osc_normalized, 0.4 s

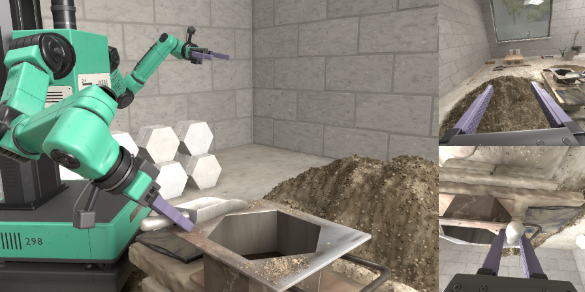R 452 -476 374, 49 50 -72, -71 70 0, 28. L 454 340 663, 77 -61 -17, -62 -79 0, 80. Camera 580 -1072 633, -9 97 -21, 100 9 -3

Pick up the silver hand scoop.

[0.007, 0.004, -0.002, 0.000, 0.001, 0.006, 1.00, 0.000, 0.000, 0.000, 0.000, 0.000, 0.000, -1.00]
